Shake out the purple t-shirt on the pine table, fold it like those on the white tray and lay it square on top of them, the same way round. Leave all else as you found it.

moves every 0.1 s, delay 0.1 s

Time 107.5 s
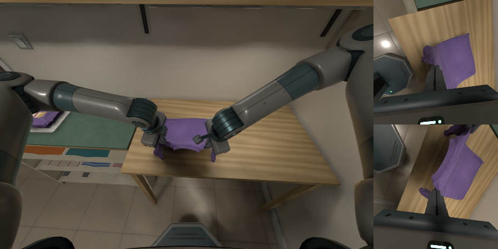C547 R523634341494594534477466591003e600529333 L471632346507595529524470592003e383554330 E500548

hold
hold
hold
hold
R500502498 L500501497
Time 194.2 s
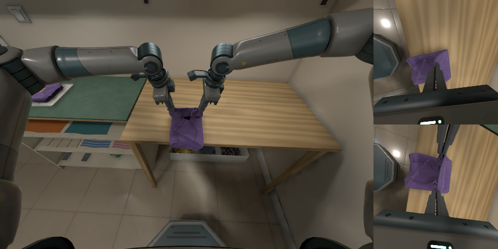C547 R515608375485596524501475597004e601517330 L482608375516596524501476597003e390540334 E500548

hold
hold
hold
hold
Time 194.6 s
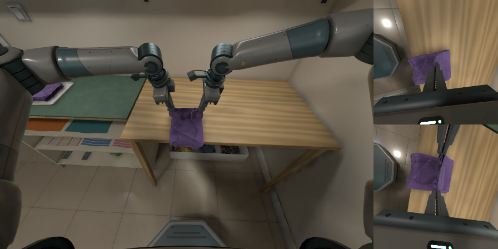C548 R515608373485596524501476597004e601517327 L482609374516596523501476597003e390540332 E500548

hold
hold
hold
hold
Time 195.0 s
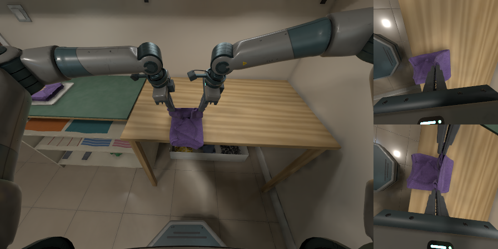C547 R515608374485596524501476597004e601517328 L482608374516596524501476597003e390540333 E500548

hold
hold
hold
R500500497501500500500 L500500497501500500500
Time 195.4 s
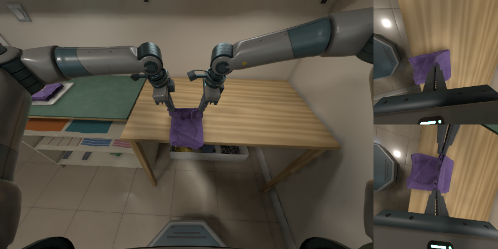C547 R515608374485596524501476597004e601517328 L482608374516596524501476597003e390540333 E500548

R500502496502500500500 L500502496502500500500
R500505492505500500500 L500505492505500500500
R500508489507500500500 L500508489507500500500
R500511485509500500500 L500511486509500500500
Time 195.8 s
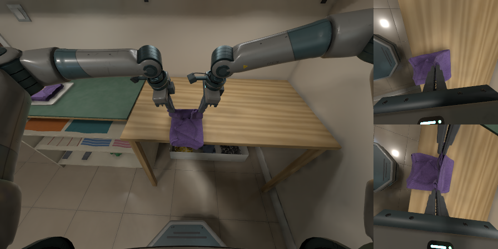C547 R515609372485595528501472596004e602517328 L482610372516595528501472596003e389541332 E500548

R500513483510500500500 L500513484510500500500
R500515481511500500500 L500515483511500500500
R500516480511500500500 L500516481511500500500
R500516480511500500500 L501516481511500500500
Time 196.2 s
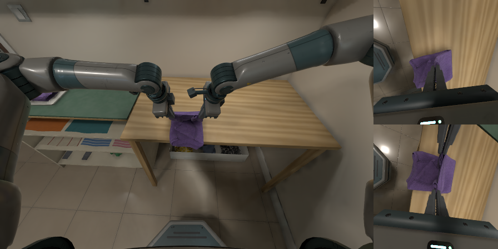C547 R515615366485591540501460592004e602519328 L482615367516591539501460592003e387545332 E500548

R500516481511500500500 L501516481511500500500
R499516483511499500500e495519508 L501516483511500500500
R499515485510499500500e494520508 L501515485510500499500
R499515486508500500500e494520508 L500514487508500500500
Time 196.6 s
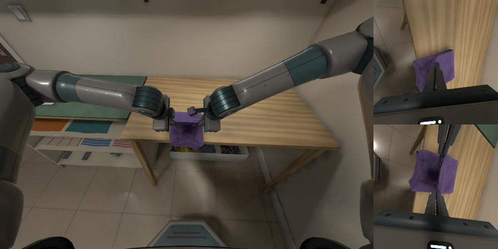C547 R515620361485585550500449586004e601525331 L482620361516585550500449586003e387551332 E500548

R500514487507500500500e494522507 L500514488507500500500
R500515488507500500500e494523508 L500515488507500500500
R500516489507500500500e493525508 L501516488507500500500
R500517489507500500500e492526508 L500517489507500500500
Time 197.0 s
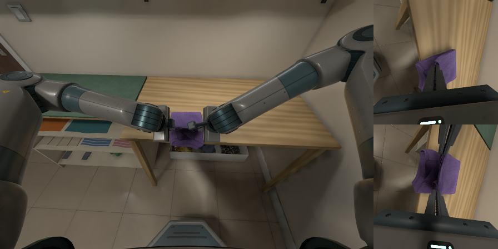C547 R515625357485581557500442582004e599532333 L482625358516581557500442582003e389557332 E500548

R500517489507500500500e491528507 L500517489507500500500
R500516490507500500500e493526507 L500516491507500500500
R500515490506500500500e492525506 L500515491506500500500
R500513492505500500500e494521505 L501513492505500500500
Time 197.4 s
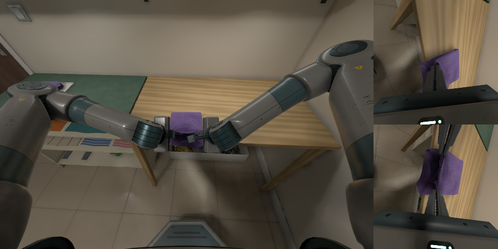C547 R515631354485576563500437577004e596541336 L482631355516576563500436577003e390564332 E500548

R500511493504500501500e496518503 L501512493504500500500
R500509494503500500500 L501509494503500500500
R500506495503500500500 L500506496502500500500
R500503497
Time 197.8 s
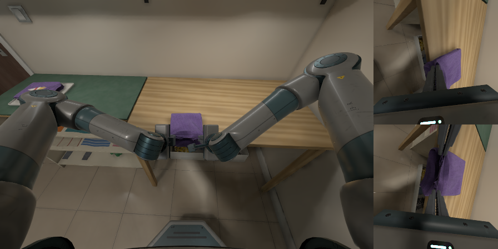C547 R515636352485574566500434575004e594547337 L482636353516574566500434575003e392570332 E500548

hold
hold
hold
R500499498 L500500497
R500499496500500500510 L500499496500500500510
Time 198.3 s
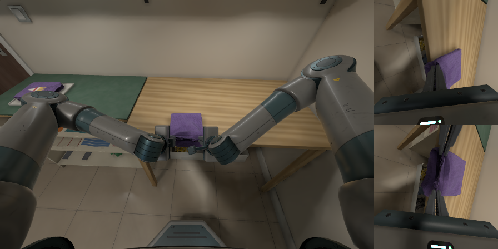C547 R515636352485573566500433574004e594548337 L482636353516574566500433574003e392570332 E500548

R500499495 L500499494
R500498494500500500512 L500498494501500500512
R500498495 L501498495
R500498496 L500498496
